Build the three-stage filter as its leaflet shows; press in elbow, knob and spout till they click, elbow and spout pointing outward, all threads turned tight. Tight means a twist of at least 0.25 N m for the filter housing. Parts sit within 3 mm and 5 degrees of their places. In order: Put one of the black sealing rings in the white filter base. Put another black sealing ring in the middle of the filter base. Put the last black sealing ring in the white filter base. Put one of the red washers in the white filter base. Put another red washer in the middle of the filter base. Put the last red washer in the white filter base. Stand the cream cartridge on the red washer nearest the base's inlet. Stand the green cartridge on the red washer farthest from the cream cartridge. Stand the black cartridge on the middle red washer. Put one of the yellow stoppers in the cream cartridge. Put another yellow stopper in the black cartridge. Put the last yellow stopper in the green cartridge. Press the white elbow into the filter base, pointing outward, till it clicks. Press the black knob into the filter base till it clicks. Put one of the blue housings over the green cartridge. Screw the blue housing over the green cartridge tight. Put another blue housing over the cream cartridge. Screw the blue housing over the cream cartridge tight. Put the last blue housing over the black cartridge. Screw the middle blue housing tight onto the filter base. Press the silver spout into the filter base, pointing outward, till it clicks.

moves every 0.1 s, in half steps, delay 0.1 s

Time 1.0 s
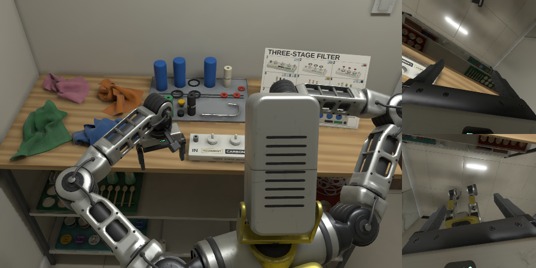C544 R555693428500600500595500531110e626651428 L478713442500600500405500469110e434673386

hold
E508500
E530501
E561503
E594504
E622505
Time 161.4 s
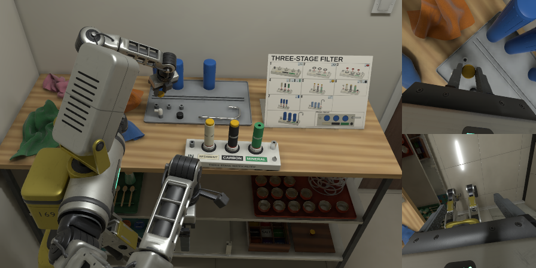C544 R497707381500600500497500400110e473665314 L469743567481591536588500548030e415666536

L599466432498560501500
L600468430498566501500
L600470430500568500500
L601470428499570498500
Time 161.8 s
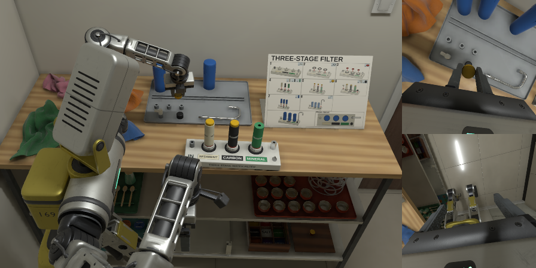C544 R497707381500600500497500400110e473665314 L490735553498591541600501504030e423670540

L601470428499572498500
L597470430499574498500
L596472431499572498500
L595470430499570498500e562494496
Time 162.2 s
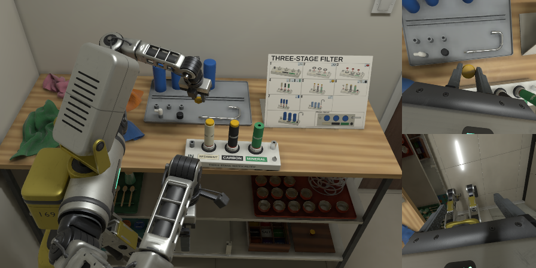C544 R497707381500600500497500400110e473665314 L511729537519592535588501452030e436678545

L596470428499570498500
L599468422499570498500
L600468420499568498500
L600468420499564498500
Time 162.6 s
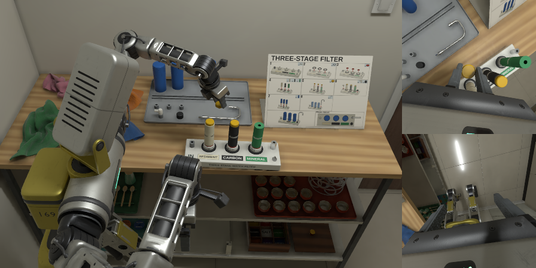C544 R497707381500600500497500400110e473665314 L532722521533592522553501415030e450667538

L599472422498558497500
L594478422498552497500
L581494435499540498500
L565510449499528498500
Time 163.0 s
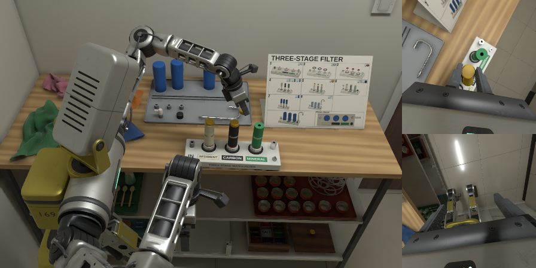C544 R497707381500600500497500400110e473665314 L552717505539592506514500401030e466662529

L540526470500516497500
L516534488500508497500
L503524498
hold
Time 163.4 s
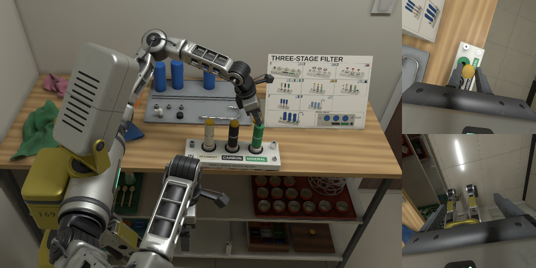C544 R497707381500600500497500400110e473665314 L559723499540592502503500400030e471663526

L500502500
hold
L500500500
hold
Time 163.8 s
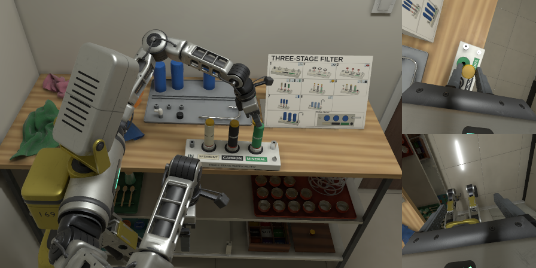C544 R497707381500600500497500400110e473665314 L559723499540591502504500400030e471663526

hold
L501500502
L504500505
L508502507
L509502508
L509502508
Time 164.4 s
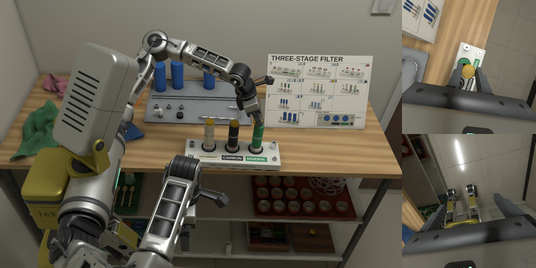C544 R497707381500600500497500400110e473665314 L560724501540591502504500400030e471663526

L507500510500502500500
L507500510
L507502510
L508504507
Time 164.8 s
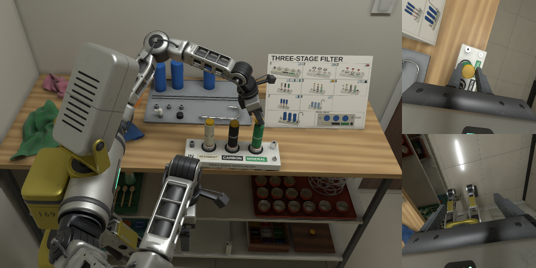C544 R497707381500600500497500400110e473665314 L562724503540592501503500400030e472664526

L505506504
L500510500
L499512498
L500512500498500501500
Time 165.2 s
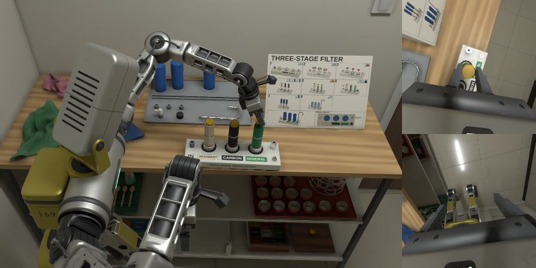C544 R497707381500600500497500400110e473665314 L562726503540592501503500400030e473665526

L500510500
L500510500
L500512500e501510504
L500512500
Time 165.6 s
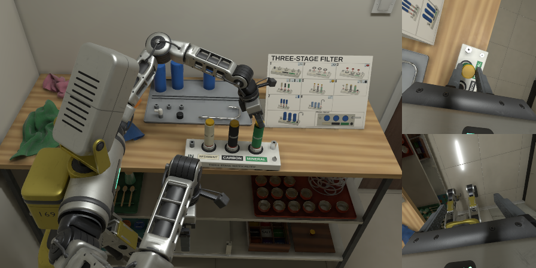C544 R497707381500600500497500400110e473665314 L562728503540592501503499400030e473666527

L500510500
hold
hold
L498500501500500500514
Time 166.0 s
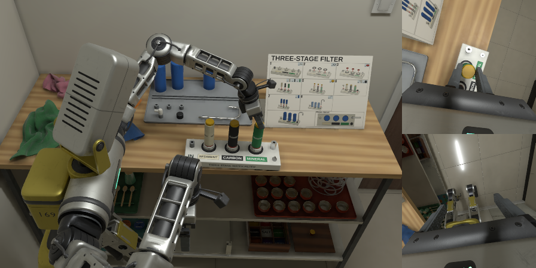C544 R497707381500600500497500400110e473665314 L562729503540592501503499400030e473667527

hold
L500500500
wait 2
L500492500
L500478500
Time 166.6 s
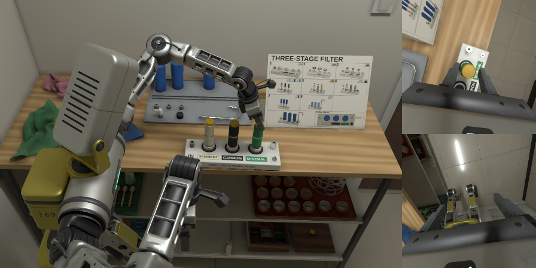C544 R497707381500600500497500400110e473665314 L562729503540592501503499400044e473667527

L500468500
L500468500
L500476500
hold
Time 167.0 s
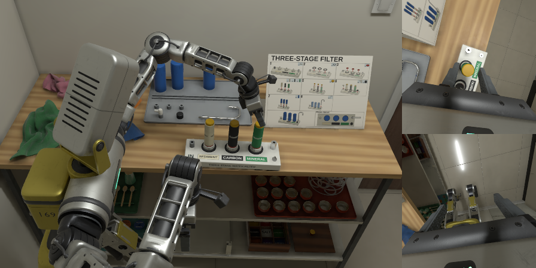C544 R497707381500600500497500400110e473665314 L562723503540592501503499400044e472665526

hold
hold
Le501492494
Le500476483
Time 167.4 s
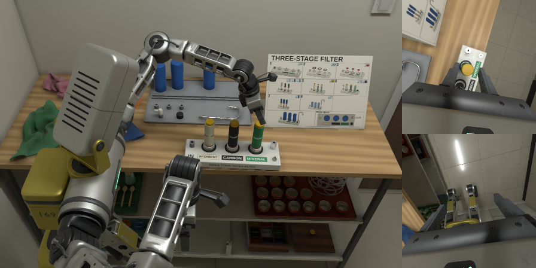C544 R497707381500600500497500400110e473665314 L562722503540592501503499400044e472664526

Le498466474
Le497464470
Le499466468
Le499468468
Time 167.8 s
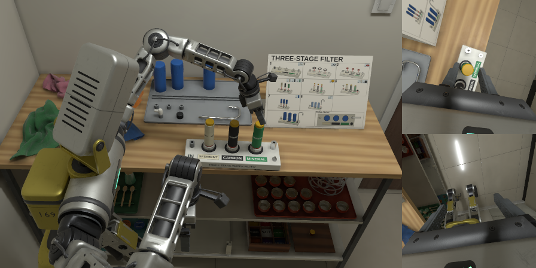C544 R497707381500600500497500400110e473665314 L562722503540592501503499400044e472657520

hold
hold
hold
L487494510501500502500
